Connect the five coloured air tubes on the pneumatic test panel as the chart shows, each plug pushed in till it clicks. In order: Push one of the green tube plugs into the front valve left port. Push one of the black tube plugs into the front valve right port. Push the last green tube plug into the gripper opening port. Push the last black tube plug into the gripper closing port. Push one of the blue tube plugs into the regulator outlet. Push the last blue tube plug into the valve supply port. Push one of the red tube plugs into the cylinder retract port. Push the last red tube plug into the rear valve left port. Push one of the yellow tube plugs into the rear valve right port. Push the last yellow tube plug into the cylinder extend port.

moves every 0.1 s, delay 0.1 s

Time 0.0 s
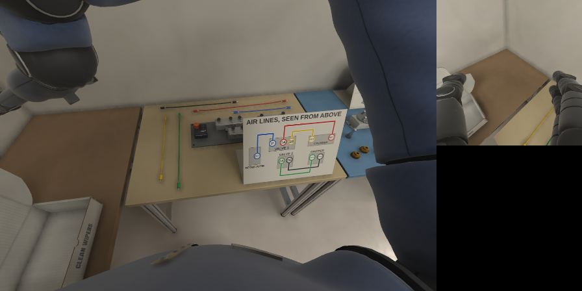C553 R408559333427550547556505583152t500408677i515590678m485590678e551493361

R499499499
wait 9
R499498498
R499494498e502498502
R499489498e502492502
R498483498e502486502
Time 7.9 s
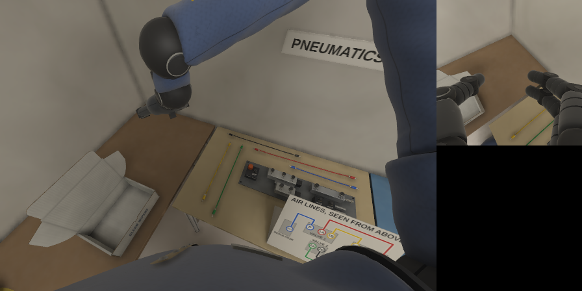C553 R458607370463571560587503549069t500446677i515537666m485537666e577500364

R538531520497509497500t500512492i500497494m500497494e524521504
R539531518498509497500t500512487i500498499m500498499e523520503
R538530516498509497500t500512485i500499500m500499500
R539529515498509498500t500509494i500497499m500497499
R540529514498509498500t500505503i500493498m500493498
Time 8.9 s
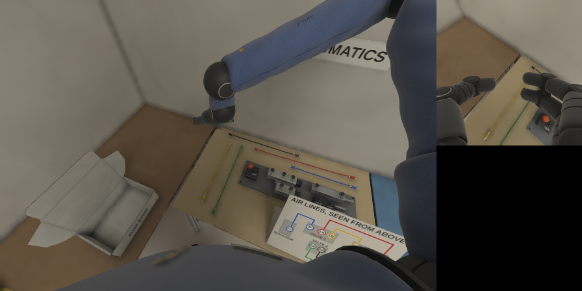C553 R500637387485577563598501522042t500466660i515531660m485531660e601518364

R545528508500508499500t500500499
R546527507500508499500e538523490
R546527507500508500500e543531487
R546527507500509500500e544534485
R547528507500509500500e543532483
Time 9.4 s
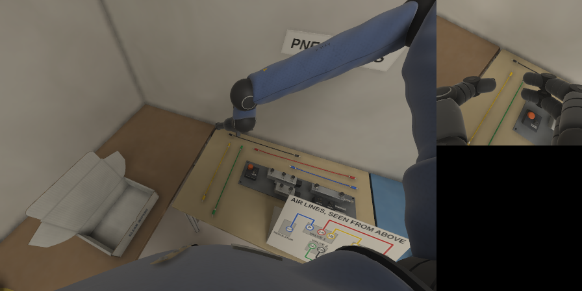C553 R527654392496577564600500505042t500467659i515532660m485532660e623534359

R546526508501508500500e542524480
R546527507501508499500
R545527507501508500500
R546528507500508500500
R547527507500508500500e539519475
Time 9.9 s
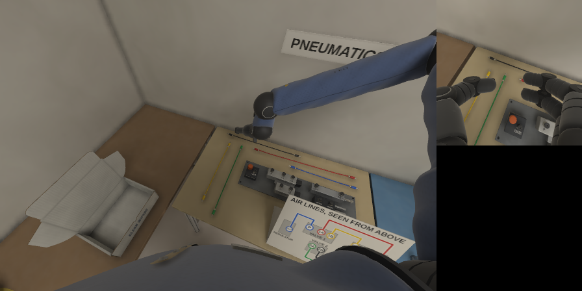C553 R549668396505577564600500492042t500467659i515532660m485532660e638544351

R546526507500508500500
R545526507500508500500
R545526507500508500500
R546526507501508500500e532523469
R546527507501508500500e534528467
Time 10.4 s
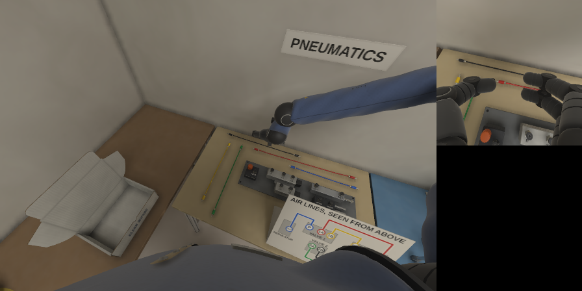C553 R576684401515577562597500476042t500467659i515532660m485532660e657555336

R546527507501508500500
R543526507501507500500
R540527506500506500500
R535528505500505500500
R530527505501503500500e511516483
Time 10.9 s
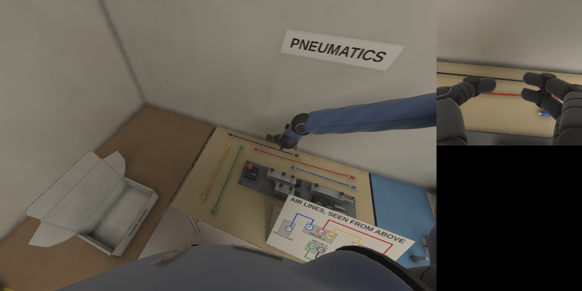C553 R596698405523577560594500465042t500467659i515532660m485532660e666563327

R527528504501502500500e511517484
R523529502e511524481
R518530502e508524484
R517531502
R515528502
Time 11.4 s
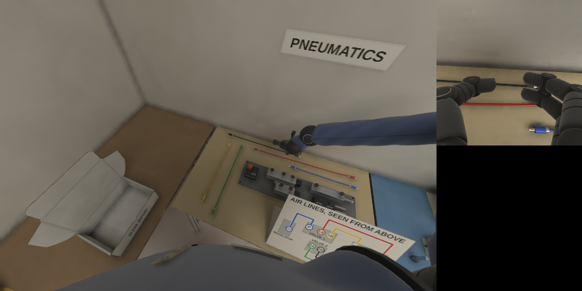C553 R609714407525577559592499462042t500467659i515532660m485532660e670573319

R508516501
R502505499
hold
hold
R498498499
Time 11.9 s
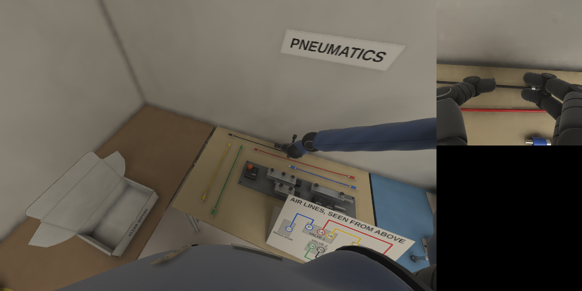C553 R613721408524577560593500462042t500467659i515532660m485532660e670576318

hold
R498498499
R497497499500501500500
hold
hold
hold
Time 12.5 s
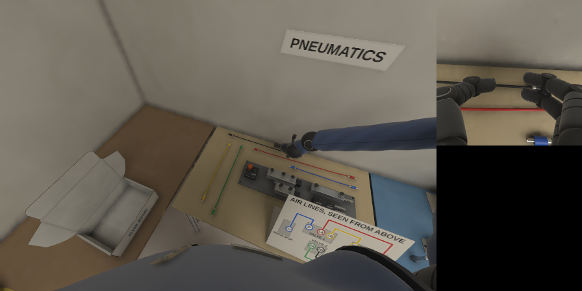C553 R612720408525577559592500462042t500467659i515532660m485532660e670576319

R501506497
R502515494
R502519493e499516496
R502517494e502519491
R501510494e503514491
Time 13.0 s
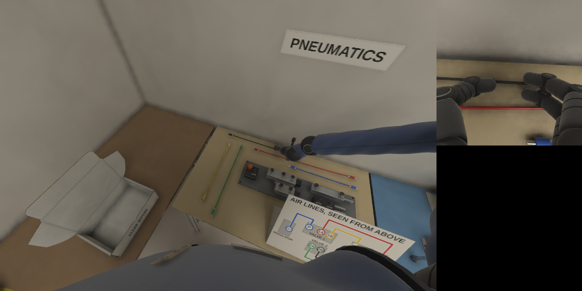C553 R613727406525577559592500461042t500467659i515532660m485532660e670580318

R497502492
R493499485
R490500478
R489500475
R488500475
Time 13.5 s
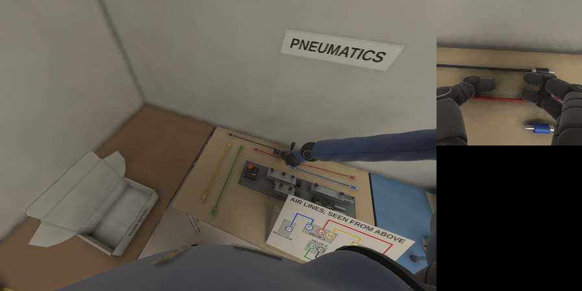C553 R611728398525577559592500462042t500467659i515532660m485531659e672584314

R490500478
R492498483m500501501
R496492492
R499485501m500501501
R501480515
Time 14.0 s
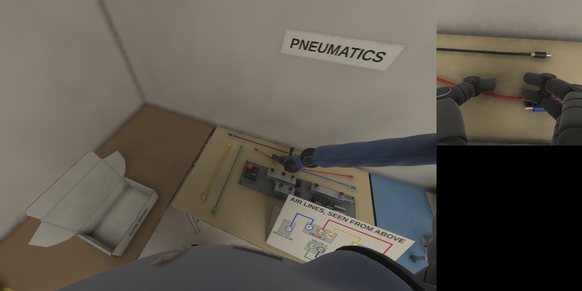C553 R608726392525577559592500462042t500467658i515532660m485532660e673583312

R502481526
R504488535m500499500
R506496538
R506500537
R506502532e489500515
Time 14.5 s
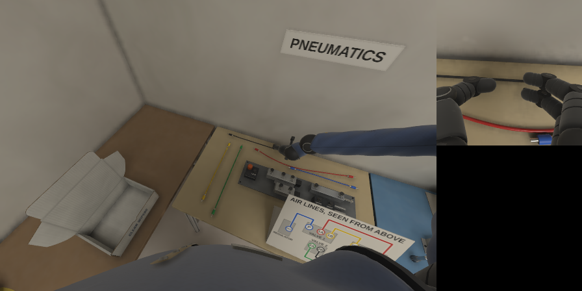C553 R611722409525577559592500462042t500467658i515532660m485531661e670582317

R504502523
R503502515
R501501506
hold
R499499499
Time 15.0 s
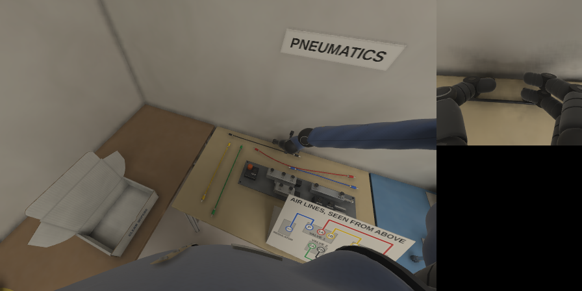C553 R612723417525577559592500462042t500467658i515532660m485531661e667582320

hold
hold
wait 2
R500498499
hold
hold
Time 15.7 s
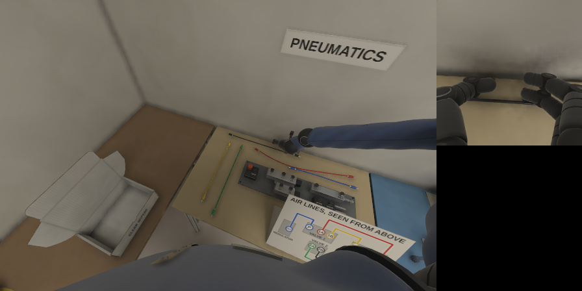C553 R612723417525577559592500462042t500467658i515532660m485531661e667582320

R499498499
hold
R499501500
R500507501
R500511501
R499509500
R499505497
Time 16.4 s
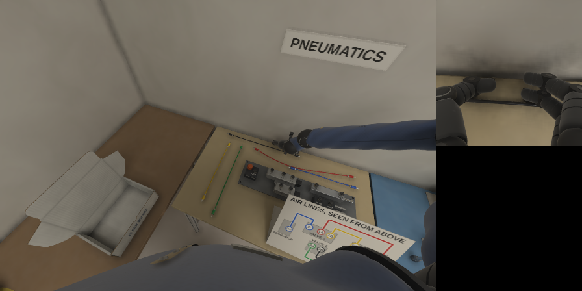C553 R613727417525577559592500462042t500467658i515532660m485531661e666583321

R497501492
R496499486
R495499481m500501500
R494499479
R493499480
